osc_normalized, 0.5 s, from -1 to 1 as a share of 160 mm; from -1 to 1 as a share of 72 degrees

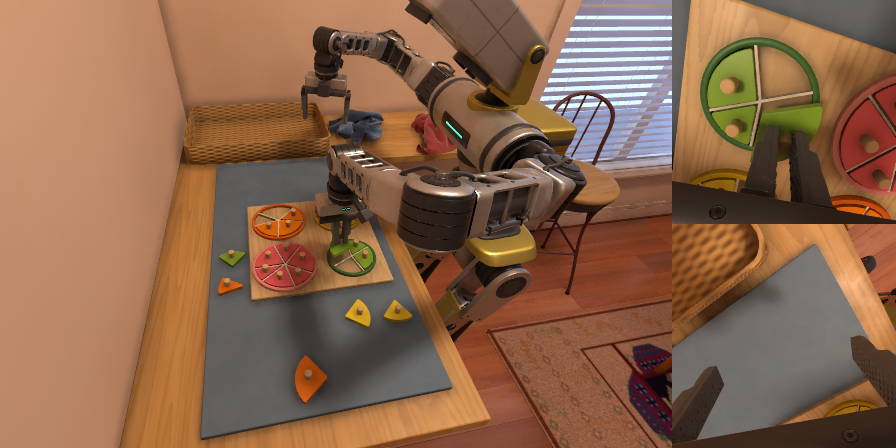R 318 -360 1026, 0 0 -100, -93 37 0, 110. L 364 55 922, 0 0 -100, 100 6 0, 11. Base. Camera 531 640 1497, -19 -73 -66, -97 22 4

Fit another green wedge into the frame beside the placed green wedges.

[0.000, 0.000, 0.000, 0.000, 0.000, 0.000, -1.00, -0.005, -0.009, -0.125, 0.005, -0.003, 0.008, 0.99, 0.000, 0.000, 0.000]
